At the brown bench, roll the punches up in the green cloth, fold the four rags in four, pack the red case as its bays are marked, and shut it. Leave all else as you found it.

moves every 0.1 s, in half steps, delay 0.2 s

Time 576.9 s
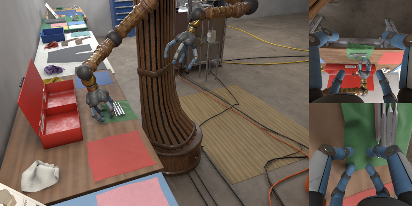C531 R424679526524597505582483445051t500463680i533500679m500533679r464500680e430596623 L531621581459590483586531459139t500580679i579500679m500421679r421500679e649556646

R504494506
R505498504500500500500t500499499i505500500m500505500r497500500
Rt500499499i503500500m500503500r498500500
R503498503t500495499i506500500m500506500r495500500
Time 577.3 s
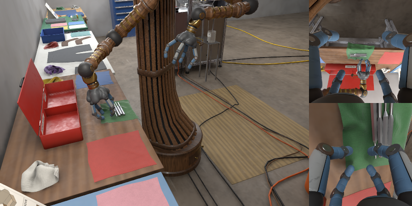C531 R425677528523597505582483445056t500461679i537500679m500537679r462500679e430595626 L531621581459590483586531459139t500580679i579500679m500421679r421500679e649556646

R505498504499500502500t500498500i503500500m500503500r498500500
R505498504t500494500i506500500m500506500r494500500
R505496504t500498500i503500500m500503500r497500500
R505496504t500494500i507500500m500507500r493500500
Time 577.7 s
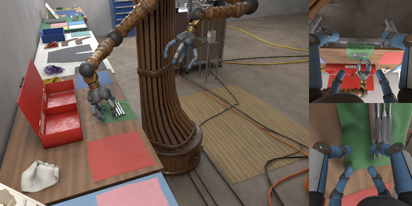C531 R426677528522597505582484445065t500458679i542500679m500542679r459500679e431596626 L531621581459590483586531459139t500580679i579500679m500421679r421500679e649556646

Rt500498500i503500500m500503500r497500500
R503498503t500494500i507500500m500507500r493500500
R506498502499500502500t500498500i502500500m500502500r497500500
R506498502t500493500i507500500m500507500r493500500
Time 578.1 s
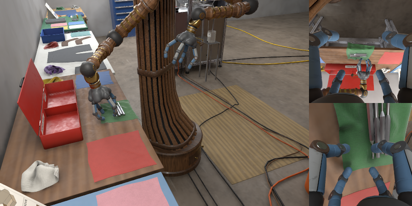C531 R426677529522597505582484445076t500452679i548500679m500548679r453500679e431596627 L531621581459590483586531459139t500580679i579500679m500421679r421500679e649556646

R505498504t500497500i502500500m500502500r497500500
Rt500493500i507500500m500507500r493500500
R503498503t500498500i502500500m500502500r498500500
R505498504499500502500t500493500i507500500m500507500r493500500
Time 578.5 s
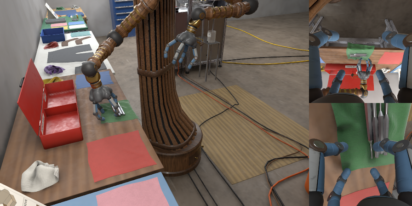C531 R428677529522598504582484445087t500446679i553500679m500553679r447500679e432596628 L531621581459590483586531459139t500580679i579500679m500421679r421500679e649556646

R505498504t500498500i503500500m500503500r498500500
R505498504t500493500i507500500m500507500r493500500
hold
R501502503t500496500
